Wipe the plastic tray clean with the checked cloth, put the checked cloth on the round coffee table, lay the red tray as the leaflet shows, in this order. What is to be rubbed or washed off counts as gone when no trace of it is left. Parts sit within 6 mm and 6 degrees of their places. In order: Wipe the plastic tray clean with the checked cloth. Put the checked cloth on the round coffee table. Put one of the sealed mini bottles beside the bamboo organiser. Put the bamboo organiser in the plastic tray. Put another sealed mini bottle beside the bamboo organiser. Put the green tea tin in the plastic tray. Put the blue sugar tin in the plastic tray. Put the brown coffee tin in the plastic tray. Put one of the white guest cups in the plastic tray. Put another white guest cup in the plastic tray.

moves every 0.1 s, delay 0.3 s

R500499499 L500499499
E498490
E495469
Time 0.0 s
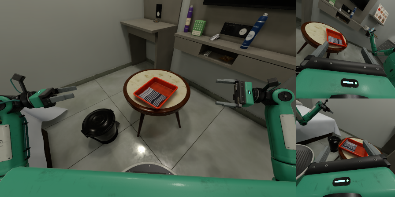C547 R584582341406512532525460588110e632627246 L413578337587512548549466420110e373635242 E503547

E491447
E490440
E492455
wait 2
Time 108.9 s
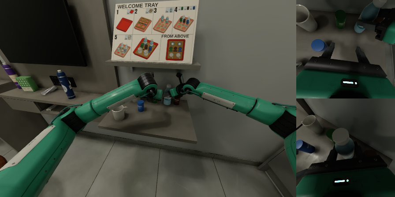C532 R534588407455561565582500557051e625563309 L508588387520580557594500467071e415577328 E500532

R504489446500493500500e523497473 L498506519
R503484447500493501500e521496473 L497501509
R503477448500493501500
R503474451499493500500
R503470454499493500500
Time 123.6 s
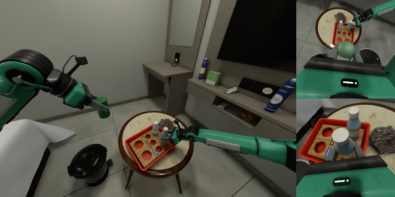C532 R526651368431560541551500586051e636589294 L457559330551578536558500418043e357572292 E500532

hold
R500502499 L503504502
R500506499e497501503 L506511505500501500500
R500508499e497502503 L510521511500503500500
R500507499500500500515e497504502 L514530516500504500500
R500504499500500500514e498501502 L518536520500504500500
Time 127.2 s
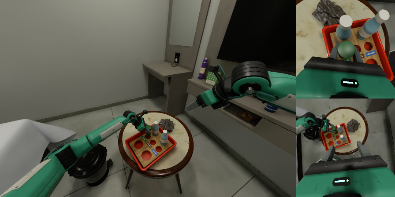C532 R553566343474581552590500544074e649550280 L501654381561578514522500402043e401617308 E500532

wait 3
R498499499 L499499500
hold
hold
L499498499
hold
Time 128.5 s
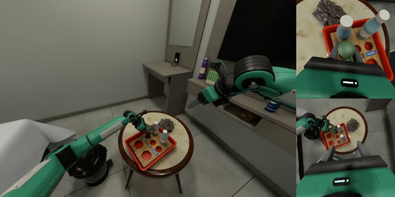C532 R553564343474582552590501543074e648549280 L501654381561578514522500402043e401617308 E500532

L500515499
L500512499
L499508499
L499506499
L499504500
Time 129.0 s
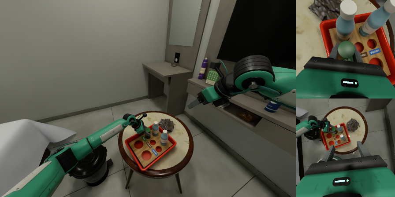C532 R553564343475582552590501543074e648549280 L500662381562578513521500402043e402619307 E500532

hold
hold
hold
L500502499
L500506499
L500508499
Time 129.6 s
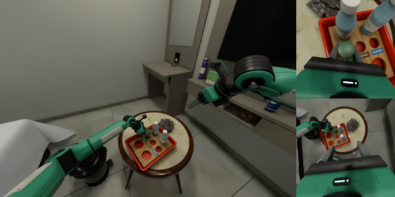C532 R553564343475582552590501543074e648549280 L499665381561578513521500402043e402620306 E500532

L500507499500500500514
L500504499
hold
hold
L498498499
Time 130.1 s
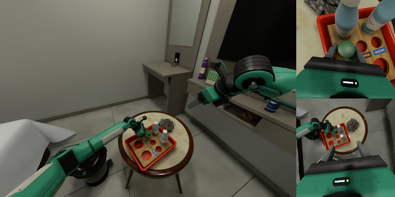C532 R553564343475582552590501543074e648549280 L500668381561578513521500402057e403621305 E500532

L495495499
L490490498
L484482496500499500500
L479476494
L477469491500496500500
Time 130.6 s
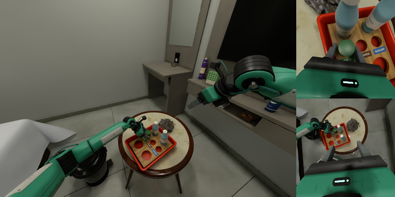C532 R553564343474582552590501543074e648549280 L498667380561578513521500402057e402621305 E500532

L477465488499493500504
L478460485499491501500
L478456484499489501500
L478455483500488501500
L478456482500488501503
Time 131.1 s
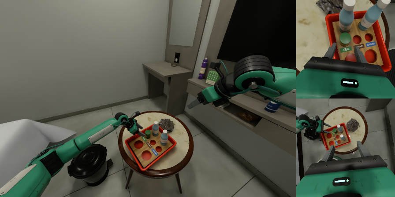C532 R553564343474582552590501543074e648549280 L487652376560578518529500404061e390616302 E500532

L478455483499488501500
L477455483499488501500
L477455483499488500500
L477455483499488500504
L478455483499488501500
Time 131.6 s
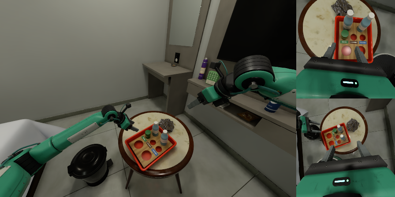C532 R553564343474582552590501543074e648549280 L475627367553579530550500413064e375607297 E500532

L478456482499488501500
L477456482499488501500
L477455483499488501504
L477455483499488501500
L478456482499488501500
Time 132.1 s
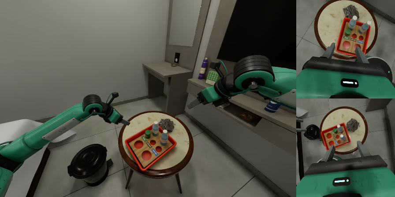C532 R553564343474582552590501543074e648549280 L463603357544580541569499428068e365596294 E500532

L478455482499488501500
L477455483499488501503
L479458484499489501500
L482463485500490501500
L486473489500493501500
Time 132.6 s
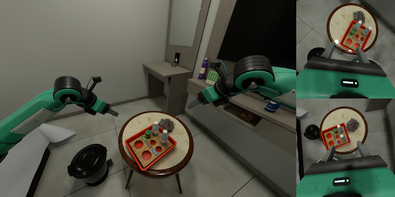C532 R553564343475582552590501543074e648549280 L451579348532581549584499446075e360583292 E500532

L491484493499496501500
L496492497499498500500
hold
hold
hold
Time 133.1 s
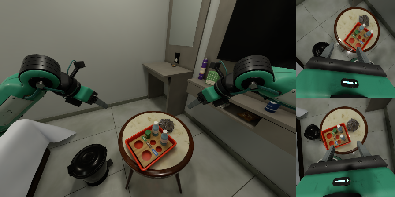C532 R553564343475582552590501543074e648549280 L443564342524582552591500458075e358573292 E500532

hold
hold
L501500498
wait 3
B500499499
B499494495
B498487489
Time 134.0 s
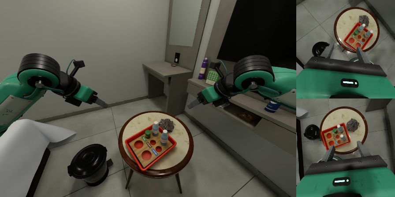C532 R553564343475582552590501543074e648549280 L444564342524582552591500458075e358572293 E500532

B498480484
B497473478
B496466473
B495461468
B494455463
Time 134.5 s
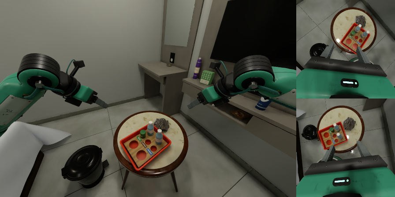C532 R553564343475582552590500543074e647549282 L444564342524582552591500458075e356572292 E500532

B493450459
B492445455
B491441451
B490437448
B490434446
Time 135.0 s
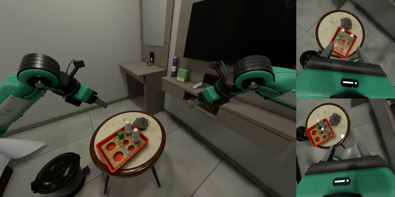C532 R553564343475582552590501543074e644549283 L444564342524582552591500458075e354572290 E500532

B490432444
B489431442
B488429441
B489428441
B489429441
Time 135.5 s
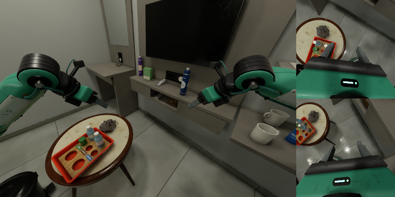C532 R553564343475582552590501543074e643549283 L444564342524582552591500458075e352572289 E500532

B489430442
B489432444
B490434446
B490437448
B491441451
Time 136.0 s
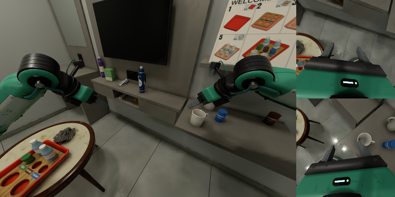C532 R553564343474582552590501543074e643549283 L444564342524582552591500458075e352572290 E500532

B492445454
B493449458
B494454462
B495460467
B495467472
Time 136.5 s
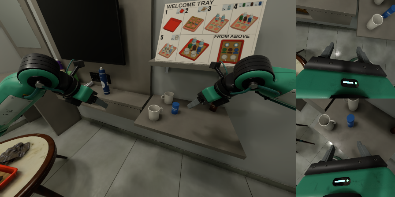C532 R553564343474582552590501543074e644549283 L443564342524582552591500458075e354572290 E500532

B496473477
B498479483
B499486489
B499493494
hold
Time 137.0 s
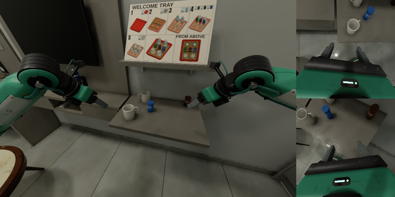C532 R553564343474582552590501543074e646549281 L443564342524582552591500458075e356572292 E500532

hold
hold
hold
hold
hold
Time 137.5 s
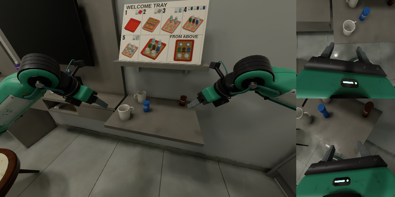C532 R553564343475582552590501543074e648549280 L444564342524582552591500458075e358572293 E500532

R500500500
R502503503 L504501502
R504508507 L510504506499499500500
R507517514 L519509512498498501500
R511525521501500500497 L527513518498498501500
R514530527 L533515523498498501500e526499527
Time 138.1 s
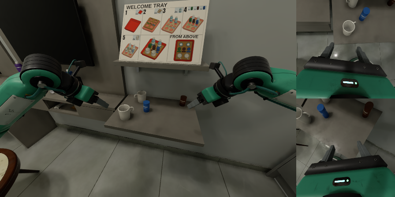C532 R554565344475582552590501543074e649549280 L445565343524582552591500458075e359573293 E500532

R515532530501501500500 L536517524498497501497e527493526
R515531533 L537517525497496501500e530496527
R514528536502501501500 L537517525497497501500
R512520541 L538518525498497501500
R510511545502501500500 L538518525498497500500
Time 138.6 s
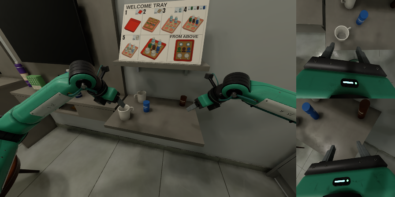C532 R560581358475582552590500543071e650556279 L461573355520585548593500463072e371572306 E500532

R508506547 L536518525497497500500
R507503547502501500500e485500523 L535518525497496501500
R506501544 L532518524497496501500
R506500538502501500500 L527516521497497501500
R504500527 L519512515498498500500
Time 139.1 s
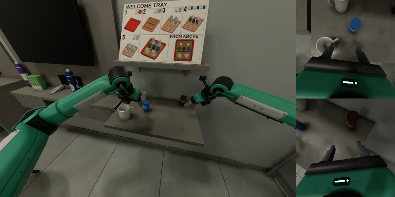C532 R566590382475580554591500542071e646561286 L481584369515588544595500468072e390574319 E500532

R501499517 L511506509499498500500
R500498507 L504503503
hold
L499499499
R498498499
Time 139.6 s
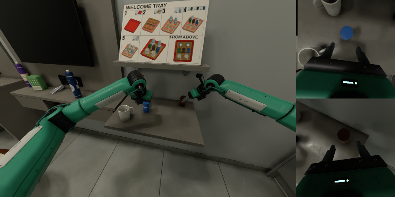C532 R569592398475579555591500541071e639562294 L492592378511591541596500473072e405575325 E500532

hold
hold
R500498499
L499498499
hold
R499498499
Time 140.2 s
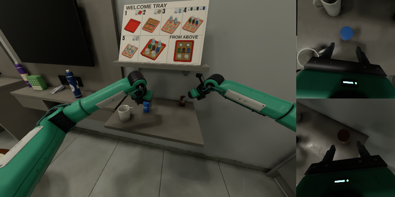C532 R569591398475579556591500541071e639562295 L492592378511591541596500473072e405575325 E500532

hold
hold
R497502503 L500502505
R494505509 L501506512
R491510515 L503512520
R489514518 L505516525
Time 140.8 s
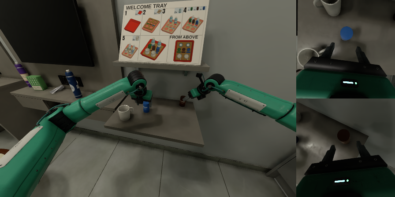C532 R569591398475579556591500541071e639562295 L492592378511591541596500473072e405575326 E500532

R490514517 L505517521
R492512513e490503511 L503515514
R495510508501500500500 L502512509
R496507506 L501510506
R498503503 L500505502500500500500
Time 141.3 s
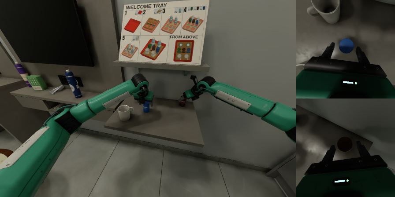C532 R564598407475579555591500541071e633564301 L494599389511591541596500473072e409577326 E500532

hold
hold
R499498499500500500460 L499499499500500500460
R499499499500500500460 L499499500500500500460
R499499499500500500460 L499499499500500500460
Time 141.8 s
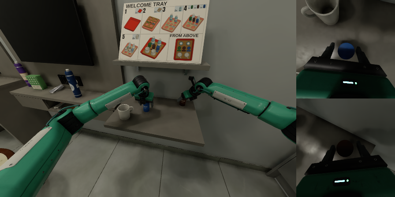C532 R563600409475579556591500541071e631564303 L495602391511591541596500473072e411578327 E500532

L499499499500500499460
L499499499500500499490
R499498499500500500460 L500499499500500500490
R499498499500500500490 L500499499500500500490
R499498499500500500490
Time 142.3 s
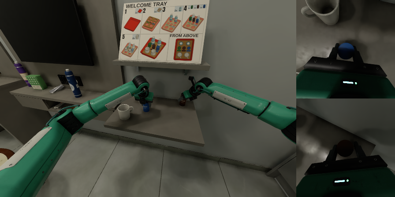C532 R563600409475579556591500541045e631564303 L495602392512591540596500473043e411579327 E500532

R499498499500500500490
R500493498 L498494498
R500489494 L497488495
R500486481501501500500 L491482486
R500485467501502500500 L485478476
R500484456500502500500 L481474468
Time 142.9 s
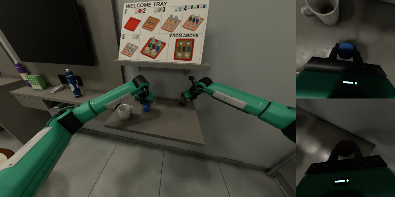C532 R563599409475579556591500541043e632564303 L495601391512591540596500473043e411578326 E500532

R500485451499502500500 L478473464
R500486449499502500500e519493475 L476473462500500501500
R501486449499503500500e518493475 L476474462e472484490
R501486449499503500500e516493475 L473474465e470477488
R500485450499502500500 L469475468499499500500
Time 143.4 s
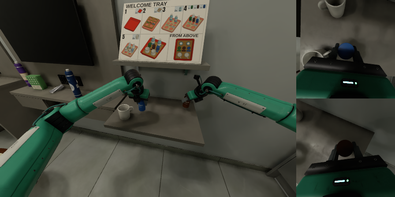C532 R564591391477579557593500538043e640561293 L487589378512591541596499473043e401574324 E500532

R498479453499503500500 L463476474499498500500
R496472458499505500500e504496491 L459477479500497500500e462474477
R493464467500506500500e500485498 L457478482500497501500e458466470
R491458475500507500500e495477506 L456477483499497500500e462473468
R490456480500507499500 L455478484499497500500e466486470
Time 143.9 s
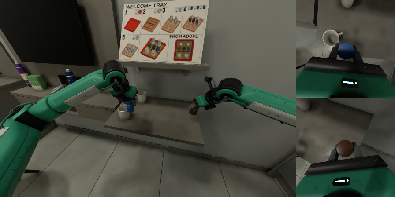C532 R564584364480579558595500533043e649558279 L472576361511590541597500475043e385566317 E500532

R490460484499506499500 L456478484500497500500
R493471489499505500500 L460481485500497501500
R496482493500503500500 L465482487500497501500
R499492496 L475487490
L485492494
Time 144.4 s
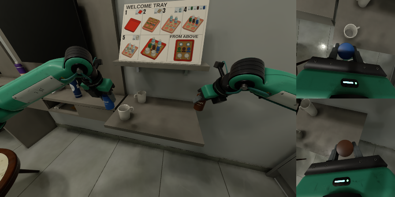C532 R560563351487579560598500521043e648549281 L448565352509590542598499480043e365554301 E500532

R500499499 L494496497
hold
hold
L500499499
hold
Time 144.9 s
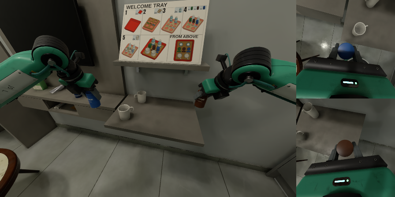C532 R559558349489579560598500518043e646546283 L437559348507591542598500483043e358553293 E500532

R501499499
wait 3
B500501500
B499505502
B498511505
B498517507
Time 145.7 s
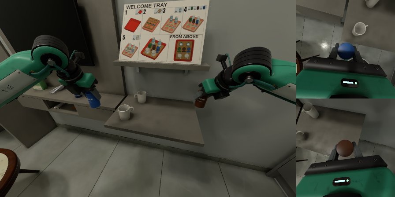C532 R560558349489579560598500518043e646546283 L437559347507591542598500483043e358553293 E500532

B497522509
B496528512
B495533515
B494538517
R499499499 B493543518
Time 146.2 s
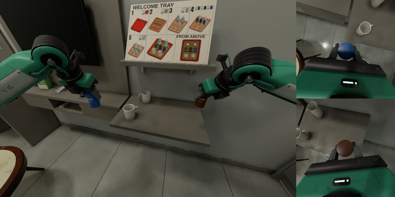C532 R560559349489579560598500518043e646546282 L437559347507591542599500483043e358553293 E500532

B493548520
B492552523
B491556525
B491559526
B490562527
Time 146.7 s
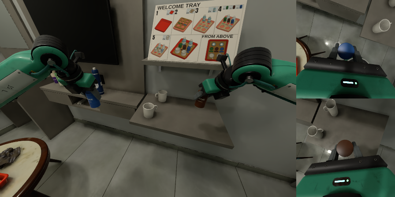C532 R560559349489579560598500518043e646546282 L437559347507591542599500483043e358553293 E500532

B489565528
B489568529
B489570530
B489571531
B488572531
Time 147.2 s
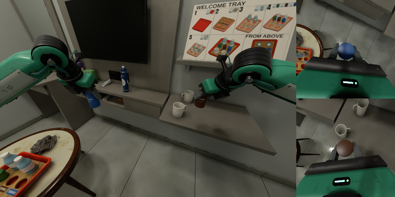C532 R560559349489579560598500518043e646546282 L437559347507591542599500483043e358553292 E500532

B488573531
B488573532
B488572532
B488571531
B489570530
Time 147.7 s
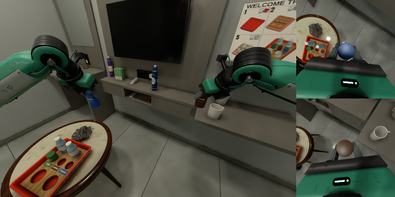C532 R560559349489579560598500518043e646546282 L437559347507591542598500483043e358553293 E500532

B489568530
B489566529
B490564528
B491561526
B491557525
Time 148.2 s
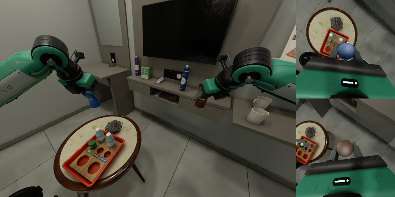C532 R560559349489579560598500518043e647546282 L437559347507591542598500483043e358553293 E500532

B491553523
B492550521
B493545519
B494540518
B495535516
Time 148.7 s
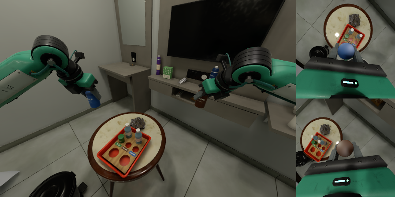C532 R560559349489579560598500518043e647546282 L437559347507591542598500483043e358553293 E500532

B496530513
B496525510
B497519508
B498513506
B499508504
